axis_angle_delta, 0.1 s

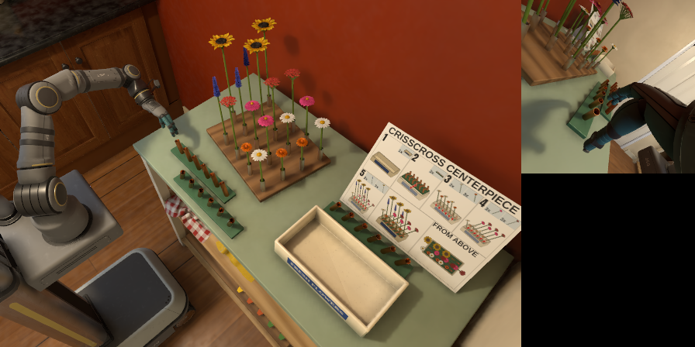R 492 75 92, 0 -34 -94, 1 -94 34, 80, tips 13 -7 104, 18 86 105, 3 85 105. Base. Camera 158 -781 1017, 39 43 -81, 74 -67 -1

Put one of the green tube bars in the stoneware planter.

position: 0.0 -0.3 -0.8; gripper: 8.0; thumb: 0.0 0.0 0.0; index: 0.0 0.0 0.0; middle: 0.0 0.0 0.0
